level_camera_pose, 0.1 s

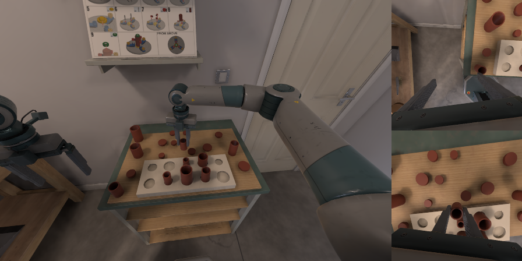R -61 470 471, 0 100 1, 99 0 -16, 36. L -453 410 248, 0 100 1, 96 0 30, 128. Base. Camera 596, 0 64 77, 100 0 0
R485618368500600501599500484036 L387603312500600501596500530128 B500500500

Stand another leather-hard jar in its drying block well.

R499612363500600500599500484034
